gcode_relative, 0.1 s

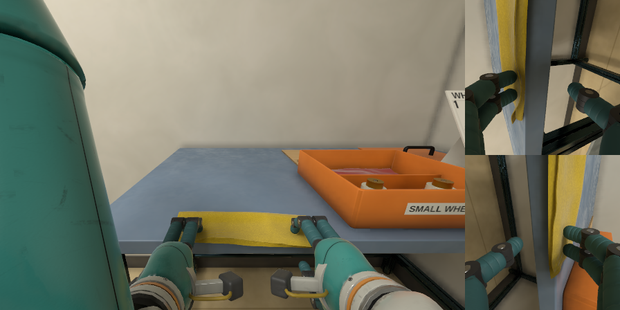R 444 -124 -15, 89 0 -45, 45 1 89, 45, tips 0 -31 146, 12 31 146, -12 31 146. L 444 73 -20, 89 1 -45, -45 -2 -89, 57, tips 0 38 146, 12 -36 146, -12 -37 146. Base. Head 0 16. Camera 202 0 225, 96 0 -28, 0 -100 0

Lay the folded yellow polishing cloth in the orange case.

T1 G91 G1 X-0.1 Y0.0 Z1.1 A0.5 B0.0 C-0.5 S39.1
T1 M100 (thumb) 0.0 5.1 0.0
T1 M100 (index) 0.0 -3.4 0.3
T1 M100 (middle) 0.0 -2.6 0.4
T2 G91 G1 X-1.1 Y1.0 Z0.9 A0.0 B0.0 C0.0 S52.4
T2 M100 (thumb) 0.0 -4.3 0.0
T2 M100 (index) 0.0 4.5 0.1
T2 M100 (middle) 0.0 4.0 0.0
